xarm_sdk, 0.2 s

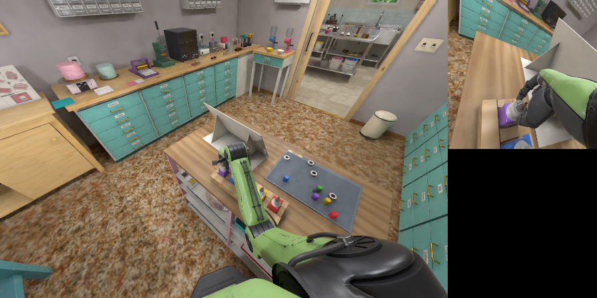R 570 -163 118, 0 0 -100, 100 -3 0, 13, tips 7 27 124, 24 65 125, 7 44 70, -11 42 62. Base. Head -17 46. Camera 127 -24 709, 66 -21 -72, -30 -95 0
arm.set_servo_cartesian([569.7, -163.4, 118.0, -179.8, 0.0, 88.3])
arm.set_gripper_position(114)
arm.move_thumb(7.4, 26.8, 124.4)
arm.move_index(24.1, 65.0, 125.3)
arm.move_middle(6.8, 44.4, 69.6)
arm.move_ring(-10.7, 42.4, 61.7)
base.move(0.0, 0.0, 0.0)
head.move(-17.3, 45.9)

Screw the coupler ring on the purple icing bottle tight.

arm.set_servo_cartesian([569.6, -163.7, 118.2, -179.8, -0.1, 88.3])
arm.set_gripper_position(0)
arm.move_thumb(19.0, 39.4, 121.4)
arm.move_index(17.6, 54.5, 122.3)
arm.move_middle(6.7, 44.4, 69.2)
arm.move_ring(-10.7, 42.4, 61.8)
